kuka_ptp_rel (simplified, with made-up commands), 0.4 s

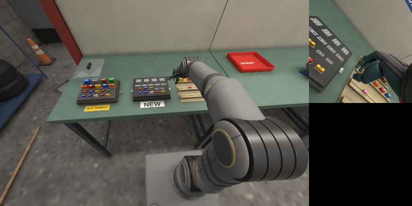R joints 3 -7 1 115 0 29 -1, 492 -5 85, 10 -2 -99, 99 -2 10, 14, tips 13 26 104, 20 53 105, 5 53 106. Torso joints 403. Base. Camera 15 153 505, 62 -5 -78, -8 -100 0

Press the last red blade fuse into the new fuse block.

PTP_REL {A1 3.59, A2 5.68, A3 -11.95, A4 -6.03, A5 19.94, A6 4.55, A7 -28.38}
GRIP(14.0)
